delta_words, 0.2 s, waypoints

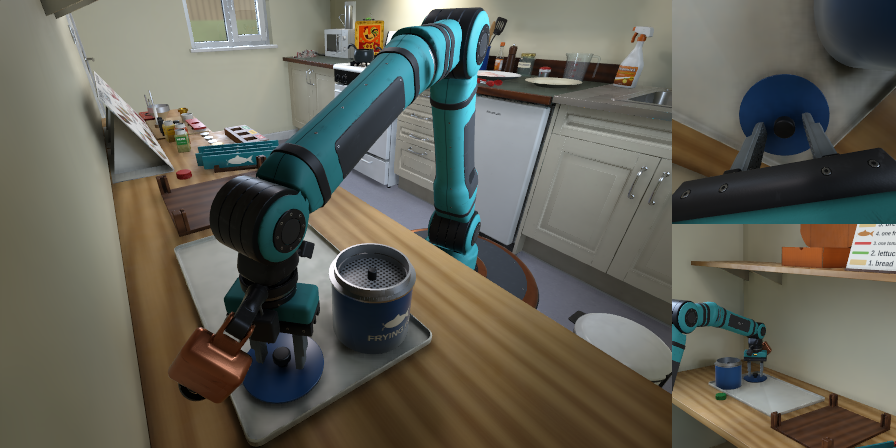R -86 408 328, 0 100 0, 98 0 -19, 48. Camera 440, -1 51 86, 100 2 0

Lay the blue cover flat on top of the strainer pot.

R down 3 tipaway 0 close 40
